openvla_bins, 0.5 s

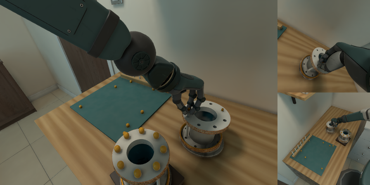R 139 46 395, 24 80 56, 90 -40 18, 0, tips 16 37 124, 22 53 125, 4 51 125. Base. Camera 425, -13 -81 -57

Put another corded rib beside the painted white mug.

129 135 133 129 129 128 0 128 128 128 128 128 128 128 128 128 128 128 128
